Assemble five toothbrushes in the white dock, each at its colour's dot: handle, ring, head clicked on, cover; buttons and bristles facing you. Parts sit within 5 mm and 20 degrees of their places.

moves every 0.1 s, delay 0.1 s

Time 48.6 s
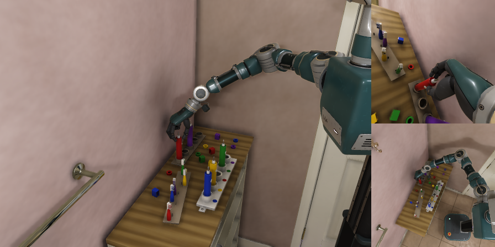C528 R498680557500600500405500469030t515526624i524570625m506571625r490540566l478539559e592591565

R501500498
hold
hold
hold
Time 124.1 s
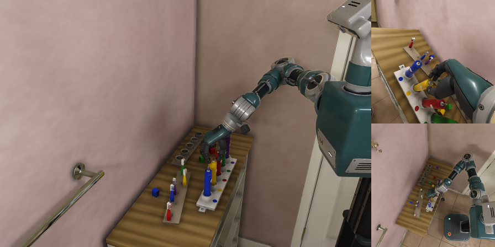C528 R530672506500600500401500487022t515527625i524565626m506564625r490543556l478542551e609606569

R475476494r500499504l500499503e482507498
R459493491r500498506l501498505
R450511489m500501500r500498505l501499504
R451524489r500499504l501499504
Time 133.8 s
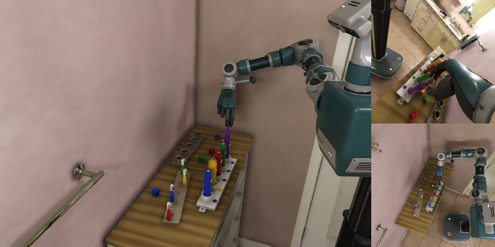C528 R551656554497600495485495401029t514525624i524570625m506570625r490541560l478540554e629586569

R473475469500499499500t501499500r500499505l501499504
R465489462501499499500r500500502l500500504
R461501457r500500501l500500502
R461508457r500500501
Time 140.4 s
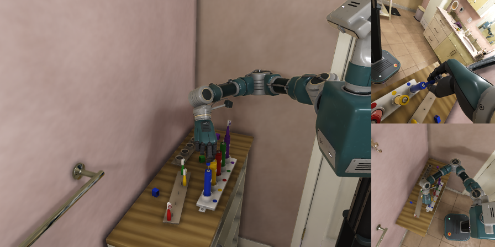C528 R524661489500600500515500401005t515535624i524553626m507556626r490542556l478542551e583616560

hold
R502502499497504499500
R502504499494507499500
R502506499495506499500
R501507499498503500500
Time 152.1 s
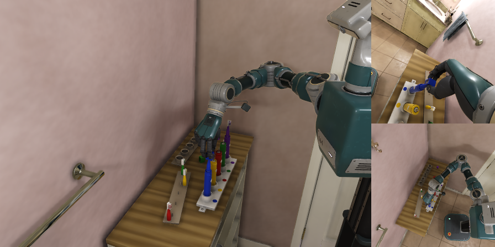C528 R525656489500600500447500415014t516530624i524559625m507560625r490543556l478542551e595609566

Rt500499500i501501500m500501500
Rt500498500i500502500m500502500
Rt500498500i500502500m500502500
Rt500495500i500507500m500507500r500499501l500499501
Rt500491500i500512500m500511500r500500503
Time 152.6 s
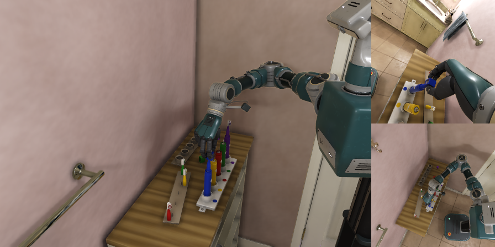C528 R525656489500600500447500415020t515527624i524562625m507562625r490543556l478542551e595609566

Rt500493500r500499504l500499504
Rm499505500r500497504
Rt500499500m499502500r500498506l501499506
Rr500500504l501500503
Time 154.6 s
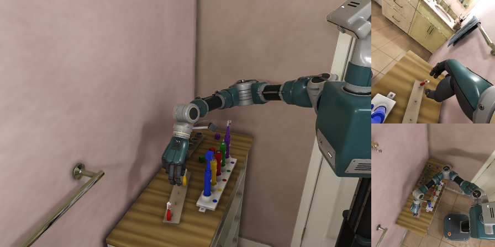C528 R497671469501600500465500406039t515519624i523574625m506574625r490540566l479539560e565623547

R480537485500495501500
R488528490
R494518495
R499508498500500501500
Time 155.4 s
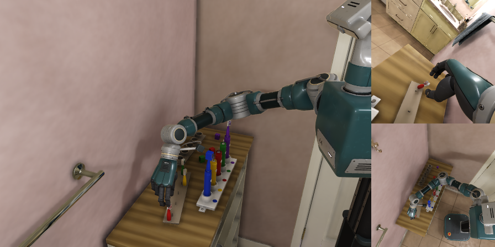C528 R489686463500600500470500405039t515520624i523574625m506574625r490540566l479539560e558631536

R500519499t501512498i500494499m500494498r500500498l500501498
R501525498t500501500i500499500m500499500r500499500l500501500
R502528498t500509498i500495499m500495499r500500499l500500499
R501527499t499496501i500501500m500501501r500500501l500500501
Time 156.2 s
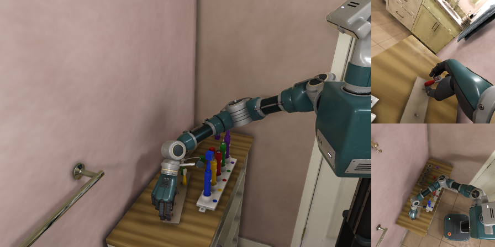C528 R488703463500600500470500405031t515524624i523570625m506570625r490540566l479539560e559638532

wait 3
Rt500503500i500499500m500497500
Rt500506500i500497500m500495500
Rm500495500
Rt500505500i500496500m500495500
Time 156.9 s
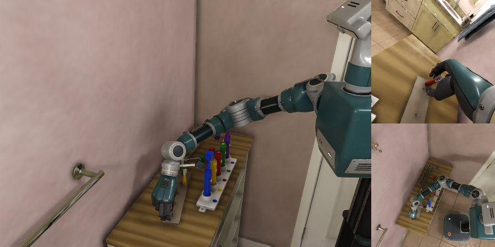C528 R488703463500600500470500405027t515526624i523569625m506567625r490540566l478539560e559638532

Rt500504500i500497500m500495500
R501500499t500504500i500496500m500495500
Rt500504500i500496500m500495500
Rt500504500m500495500
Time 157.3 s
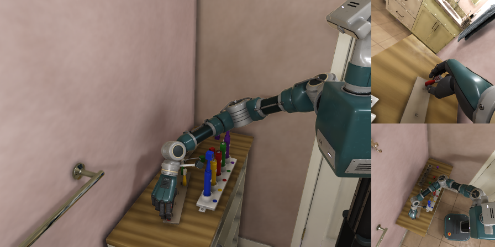C528 R488703463500600500470500405016t515532624i523565625m506561625r490540566l478539560e559638532

Rt500504500i500496500m500495500
Rt500502500i500496500m500497500
Rt500499499i500496500m500500499
Ri500496500
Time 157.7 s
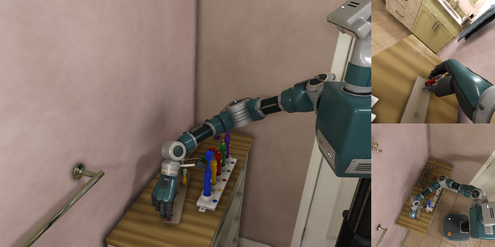C528 R488703463500600500470500405009t515534625i523560625m506557626r490540566l478539560e559638532

Ri500496500
Rt500506499i500500499m500497499
Rt501513497i499498499m500494498r500500497l501500498
hold
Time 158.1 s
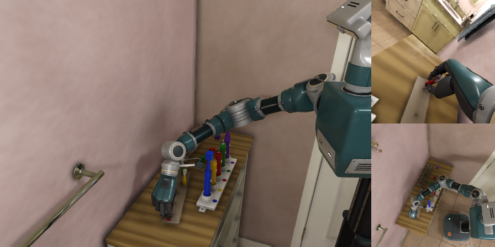C528 R488703463500600500470500405009t515533624i524557625m506557625r490540566l478539560e559638532

R501498499t501512496i499494498m500494497r500500497l501500497
R501493499t501512496i499493497m499493497r500500497l501500497
R501484500r500500497
R505470504500498500500r500500497l500500498
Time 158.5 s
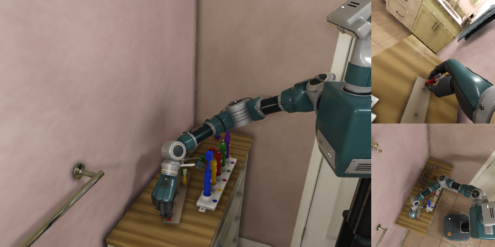C528 R489702463500600500470500405006t515536624i524558625m506556625r490540563l479539557e559638532

R510459508500497500500r500500497l500500498e503480518
R516452516500496500500
R521450521500495500500t501513496i499493498r500501497l500501498
R523449524500495500500t501515495i498492498m500493497l500501498
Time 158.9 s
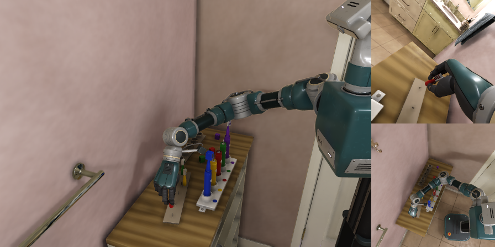C528 R492688467500600500474500404005t515536624i524558625m506555625r490540559l479539554e561631539

R524449525500495499500t501517494i498491497m500492496
R524450525500496499500t501517493i498490496r499501499l500501499
R523451525500496499500t501518494m500491496l500501499e518474522
R524451525500495499500r500501499
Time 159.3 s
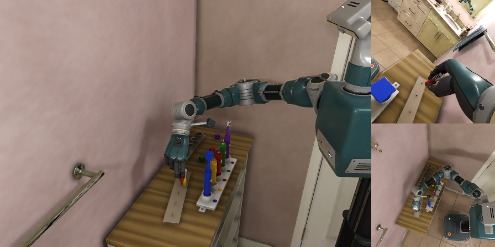C528 R501667478499600500480500402005t515537624i523558625m506555625r490541557l479541552e568622550

R525453527500495499500
R529461532500495500500
R534472537500494500500r499502499
R537489541500494499500
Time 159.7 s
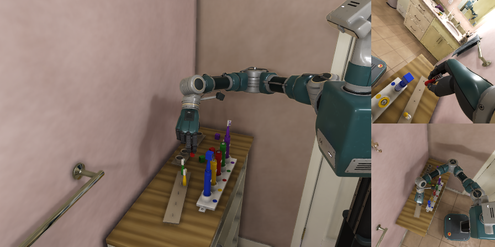C528 R509650488500600500485500401005t515537624i524558625m506555625r490542556l478541551e578612559

R538505542500495499500
R538518541500495499500
R536523539501495500500t501515495i498491497m499492496
R533526536501496500500t501512496i498493498m499493497
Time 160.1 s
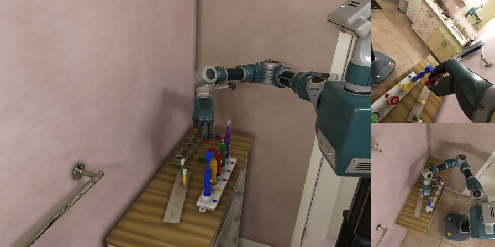C528 R524648505500600500493500400005t515537624i524558625m506555625r489543556l478542551e596607567

R529526531500496499500
R521522521
R511516511i499492497
R504508504
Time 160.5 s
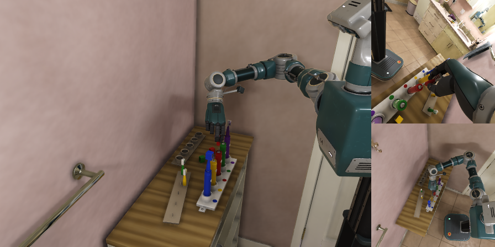C528 R537659520500600500499500400005t515536624i523558625m505555625r489543556l478542551e609601570

hold
R501500499
hold
R501500498500498501500
R501501499498493501500
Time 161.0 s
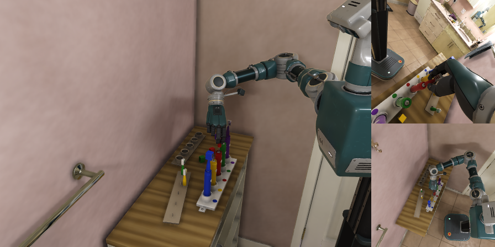C528 R538661522500600500499500400005t515536624i524558625m505555625r489543556l478542551e610601570

R501503500496489501500
R500506500497491501500t500514495i498492497m500493496
R500507499
R501508499
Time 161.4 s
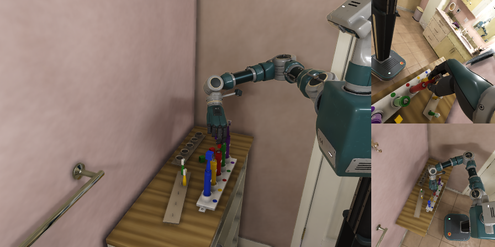C528 R538662522499600496510496401005t515536624i524558625m505555625r489543556l478542551e608602569

R502509499
R502510499
R501512499t501516494i498491496m500492496
R500511499t501518493i498490496m500491496
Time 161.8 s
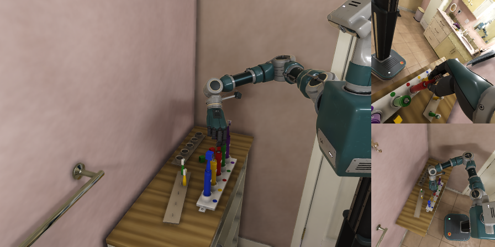C528 R538666522499600496511496401005t515536624i524557625m505555625r489543556l478542551e608603569

R501510499
R502511499m500492496
R502513500t502519493i499492497
R502513500
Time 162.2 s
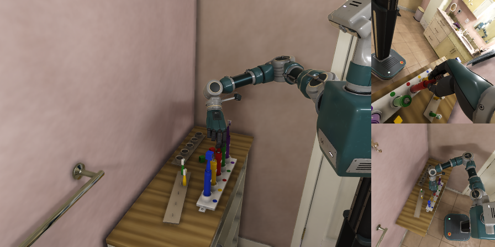C528 R537667522498600496511496401004t515536624i523557625m505554624r489543556l478542551e607604569

R502512500500500499500
R501509499
hold
R502508499t501514495i498494498m500494497
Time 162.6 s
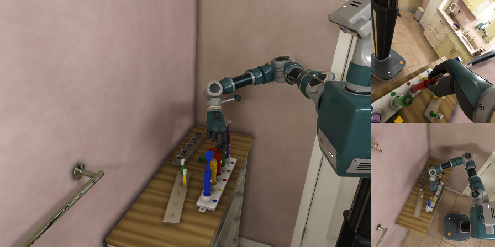C528 R537668522498600495511496401004t515537624i524557625m506555624r489543556l478542551e607604569

R501504499t500505498i499498499m500498499
R501501499t500499500i500501500m500501500
R501500498t500498500m500501500
R501499498t500498500i500501500m500502500
R502495498t500498500i500502500m500503500
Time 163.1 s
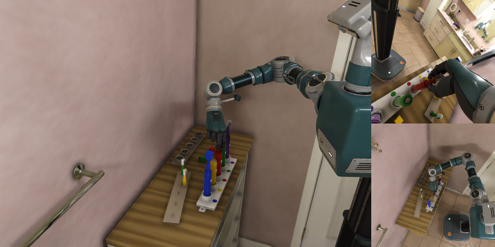C528 R537668522499600495511496401007t515535624i524559625m506556624r489543556l478542551e607604569

R502487498t500495500i500506500m500508500r500499501l500499501
R501474499t500490501i500511501m500513501l500499504
R499464499i500509501r500498506l500499503
R492467496i499505500r500499504l501499505
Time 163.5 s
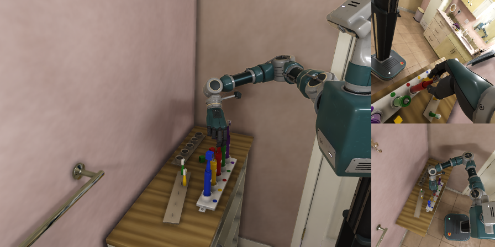C528 R538663522499600496511496401020t515530624i525565625m506564624r490542557l478541552e608603569

R483479493501500500500m501502500l501499504
R472503491501499500500t500499500r501498504l501499504e471514495
R464524490501499500500
R462536489501499500500r500499503
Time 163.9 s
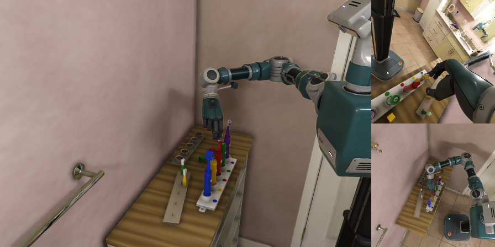C528 R533654520499600496511496401031t515524625i524570625m506570625r490541561l478539557e602605568

R463539489502499500500r500500502l500500501
R464539489502499500500
R465538490r500501501
R468536491r500501501
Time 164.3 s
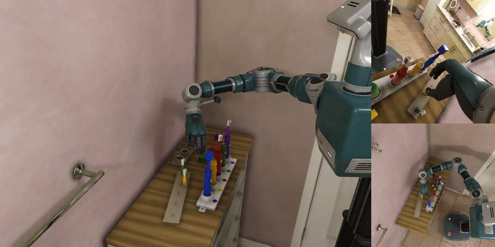C528 R515670516500600498513498401031t515524625i524570625m507570625r490539565l478539559e586615562

R474533492502499501500
R484526494
R492517496
R498508499
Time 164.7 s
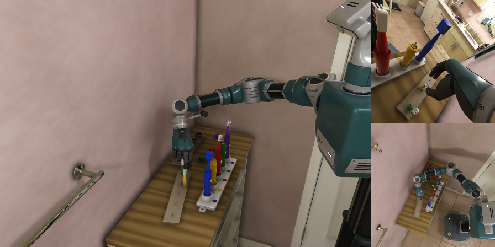C528 R504684513500600499514499401031t515524625i524570625m507570625r490540566l478539560e575623554

R501502499501500500500
hold
hold
R501504499
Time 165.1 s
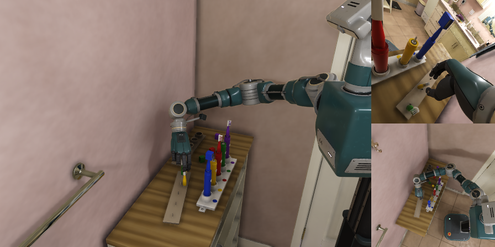C528 R503686513500600500514500401031t515524625i524570625m507570625r490540566l478539560e574624553

R501510499
R501519499
R501524499
R501527499e496509493
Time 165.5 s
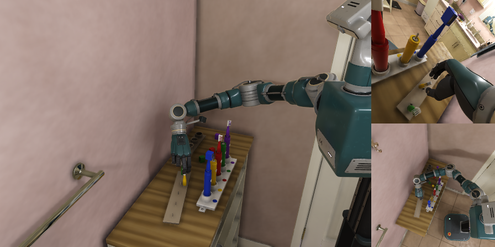C528 R503689513500600500514500401031t515524625i524570625m507570625r490540566l478539560e574626552

R501527499e496508493
R501522499
R501515498
R501506499
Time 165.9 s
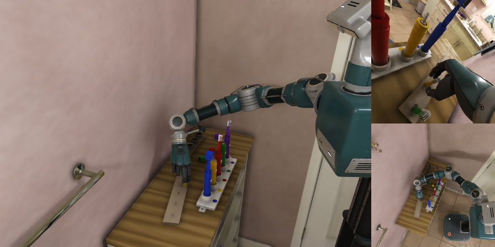C528 R503701513500600500514500401031t515524625i524570625m507570625r490540566l478539560e572629550

R501502499
hold
hold
Rt500503500i500498500m500498500
Rt500506500i500496500m500495500
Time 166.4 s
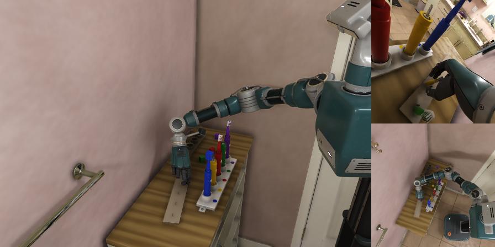C528 R503703513500600500514500401031t515524625i524570625m507570625r490540566l478539560e572630549

hold
Rt500505500i500496500m500495500
Rt500504500i500496500m500495500
Rt500504500i500496500m500495500
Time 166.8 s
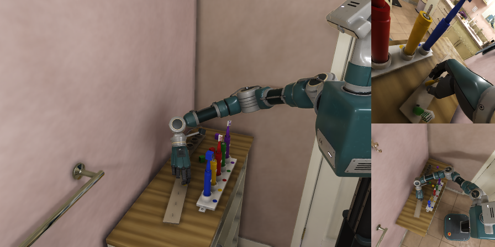C528 R503703513500600500514500401020t515530625i524565625m507564625r490540566l478539560e572630549

Rt500505500i500496500m500495500
R501499499t500505500i500496500m500495500
Rt500505500i500496500m500495500
Rt499500500i500496500m499500500
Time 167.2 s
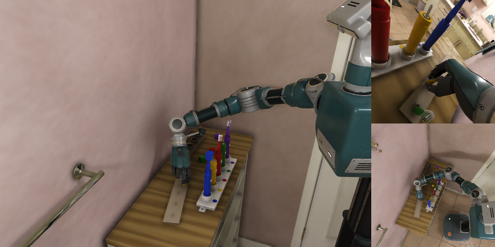C528 R503703513500600500514500401010t515535625i524560625m507559626r490540566l478539560e572630549

Ri500496500
Rt500505499i500499500m500497499
Rt501514496i499497499m500493498r500500498l501500498
Rt502515495i499497498r500500497
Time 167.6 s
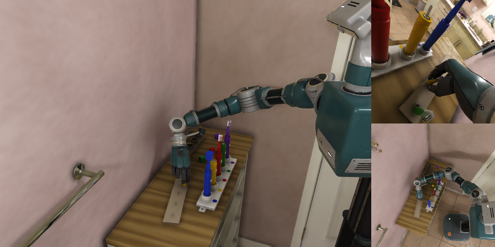C528 R503703513500600500514500401008t515535625i524558626m506558625r490540566l478539560e572630549

R501498499t502515495i499495498m500493497l501500497
R501493499i499493497m500492496r500500497
R501486499500502500500r500500497l501500497
R501478499500507500500
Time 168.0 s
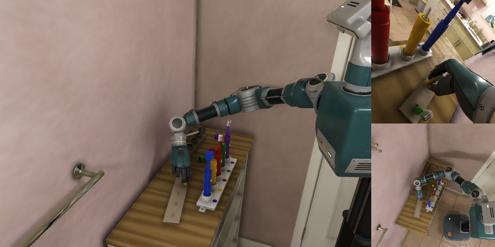C528 R503701513500600500514500401006t516537624i524559625m507557626r491540562l479539556e572630549

R502472499500512500500r500500497l500500498
R502469499500517500500l500500498
R502469499500520500500r499500497l500500498
R503470498500521500500
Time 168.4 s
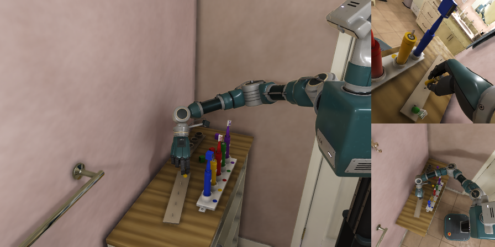C528 R503690513500600500495500400005t516537624i524559625m507557625r491540559l479539554e577626554

R507472497500520500500
R511474495500520501500r500501499l500501499
R516476494500520501500
R520478494500521500500
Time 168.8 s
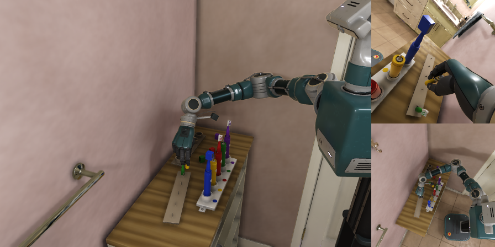C528 R506679512500600501467500406005t516537624i524559625m507557625r490540557l479540552e586619561

R522480493499521500500r500501499l500501499
R523480492499520500500t500516495m499491496
R524480492499520500500t501517493i498492497m499490495r500502499l500501499
R524480492500521499500t501519493i498491497m499489495
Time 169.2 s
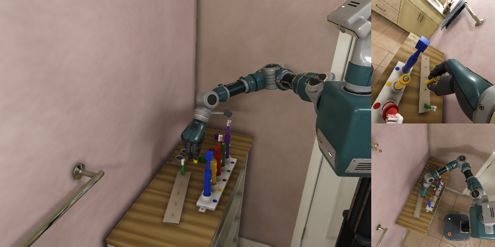C528 R515671510499600500442500419005t516538625i524559625m506557625r490541556l478541551e597611567

R524481492500521499500
R524481492500520500500
R524482492500520500500
R522485492499519500500
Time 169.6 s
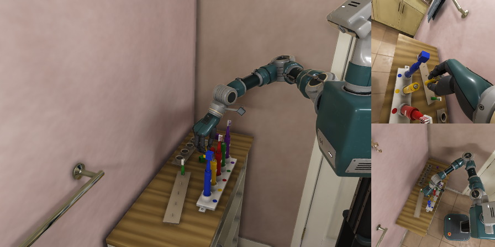C528 R524663507499600500421500439005t516538624i524559625m506557626r490543556l478541551e608603569

R519490493499518499500
R513497495500513499500
R508503496500508500500
Rt500515494i498492497m499491495
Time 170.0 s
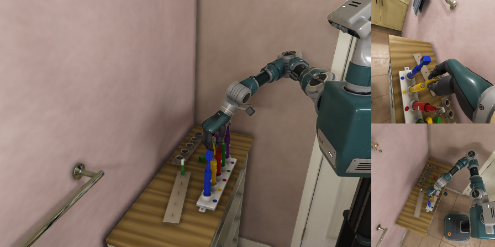C528 R531660505500600500410500457005t516538624i524559625m506557626r490543556l478541551e613599570

Rt500512496i499493498m499492496
R501500499
hold
hold
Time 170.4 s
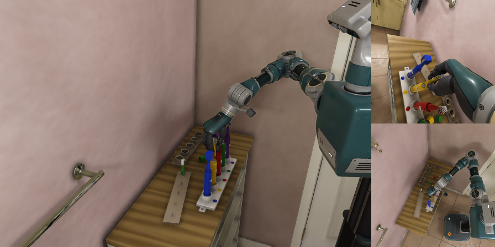C528 R531661505499600500409499459005t516537624i524558625m505557625r490543556l478541551e614598570

hold
R502501500500497501500
R502502501499493502500
R502503501499491503500
R502503501499491503500
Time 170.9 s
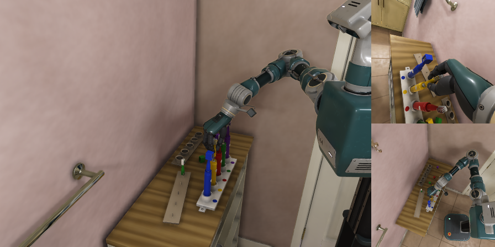C528 R531662506498600499412498453005t516537624i524558625m505557625r490543556l478541551e615598570

R502505500
R501507499500498501500
R501508498
R501509498t499513495
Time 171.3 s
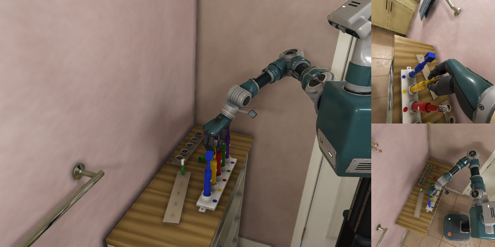C528 R531664506496600498415495447005t516537624i524558625m505556625r490543556l478541551e616597570

R502510499500500500500t499514495i498493497
R502512499t499516494i498492497
R501510499t500517494i497491497m500492496
R501510499t500518493i498490497m500491496
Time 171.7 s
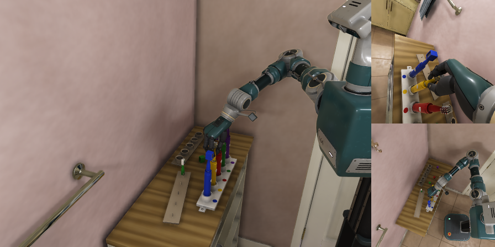C528 R531667506495600498415495447004t516538624i524558625m505556625r490543556l478541551e615598570

R501512499
R501514499i498490496
Rt502519493i498492497m501492497
R501510499
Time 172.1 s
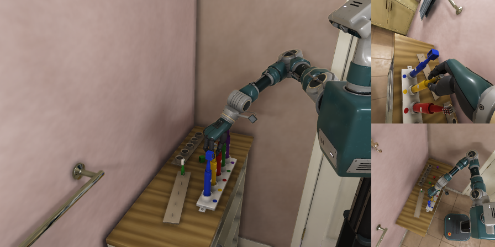C528 R531668506494600498415494447003t515538624i524558625m505555624r490543556l478541551e615598570

hold
hold
R501505499t500514495i498493498m500494497
R501501499t500505498i499498499m500498499
R501501498t500499500i500501500m500501500
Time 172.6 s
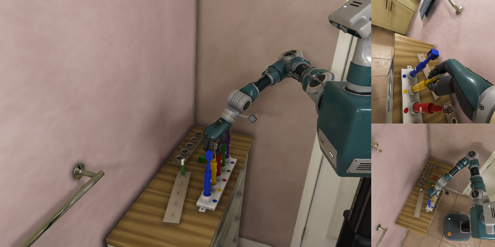C528 R531668506495600498415494447004t517539624i525559625m506556625r490543556l478541551e615598570

R501500498t500498500i500501500m500501500
R501495498t500498500i500502500m500502500
R501486498t500498500i500502500m500502500
R501472498t500494500i500505500m500506500r500499501l500499501
